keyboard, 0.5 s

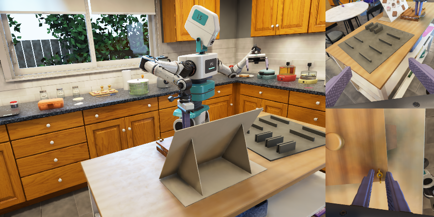R 103 463 1144, 0 100 0, -27 0 96, 26. L 727 222 1751, -26 50 -82, -95 3 32, 128. Base. Camera 535, -2 28 96, 100 6 0

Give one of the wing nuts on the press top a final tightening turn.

R> a5 r36 w9
